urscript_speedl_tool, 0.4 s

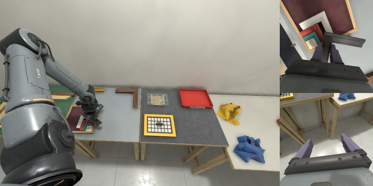R 301 784 -179, 37 52 77, 93 -14 -35, 94. L -328 736 420, -24 96 17, 58 0 81, 28. Base. Head 63 49. Camera 824, 0 75 66, 100 0 0

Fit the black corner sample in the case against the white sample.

speedl(in_tool([0.000, 0.000, 0.000, 0.00, 0.00, 0.00]), a=5) # right
rq_move(0) # right
speedl(in_tool([0.117, -0.057, 0.036, -0.31, 0.00, 1.03]), a=5) # left
rq_move(255) # left
set_base([0.000, 0.000, 0.000])
set_head([0.00, 0.00])
